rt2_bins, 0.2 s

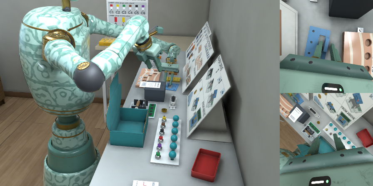R 440 -208 313, 36 35 -86, 72 -69 3, 45. L 564 292 21, -17 -46 -87, -94 34 0, 26. Base. Camera 352 -1306 721, 2 90 -43, 100 -2 0

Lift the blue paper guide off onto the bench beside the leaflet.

0 123 156 111 107 129 138 150 128 127 141 128 128 128 195 128 128 128
